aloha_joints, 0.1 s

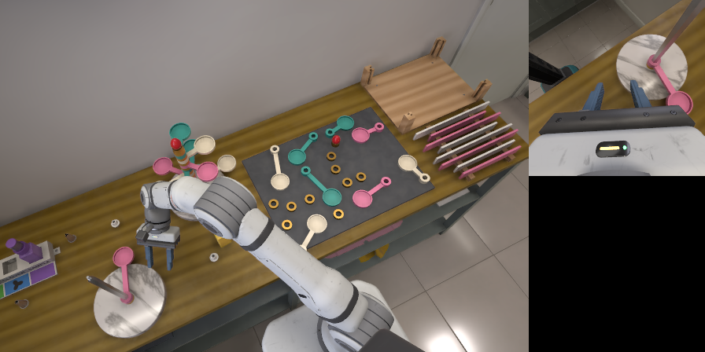R joints -32 49 88 39 68 40, 454 399 134, -54 35 -77, 53 85 1, 48. Torso joints 611. Base. Camera 33 199 1193, 46 -17 -87, -42 -91 -5
[-0.557, 0.862, 1.538, 0.682, 1.180, 0.700, 0.44, 0.611, 0.000, 0.000, 0.000]

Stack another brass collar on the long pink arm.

[-0.496, 0.740, 1.742, 0.679, 1.088, 0.668, 0.44, 0.611, 0.000, 0.000, 0.000]
